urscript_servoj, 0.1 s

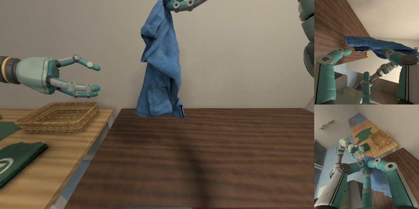R joints 131 21 -68 46 -75 106 -97, 488 -34 1421, 12 89 -45, 55 -43 -72, 0, tips 0 -8 146, 9 5 142, -4 4 147. L joints 117 73 -77 115 -64 58 0, 439 200 1214, 44 -84 -31, 57 -1 82, 83, tips 0 50 147, 43 -25 146, -43 -25 147. Torso joints 247. Base. Head 0 28. Camera 116 1 1311, 88 0 -47, 0 -100 0
servoj([2.2777, 0.3722, -1.1914, 0.8085, -1.3154, 1.8463, -1.6920]) # right
rq_move(255) # right
set_thumb([0.000, -0.008, 0.146]) # right
set_index([0.009, 0.005, 0.142]) # right
set_middle([-0.004, 0.004, 0.147]) # right
servoj([2.0355, 1.2736, -1.3491, 2.0018, -1.1212, 1.0146, 0.0026]) # left
rq_move(106) # left
set_thumb([0.000, 0.050, 0.147]) # left
set_index([0.043, -0.025, 0.146]) # left
set_middle([-0.043, -0.025, 0.147]) # left
set_torso([0.247])
set_base([0.000, 0.000, 0.0000])
set_head([0.0005, 0.4881])

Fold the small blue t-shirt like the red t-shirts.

servoj([2.2865, 0.3101, -1.2227, 0.6372, -1.3108, 2.0049, -1.9067]) # right
rq_move(183) # right
set_thumb([0.000, 0.023, 0.123]) # right
set_index([-0.020, -0.012, 0.117]) # right
set_middle([0.033, -0.019, 0.107]) # right
rq_move(105) # left
set_head([0.0005, 0.4901])
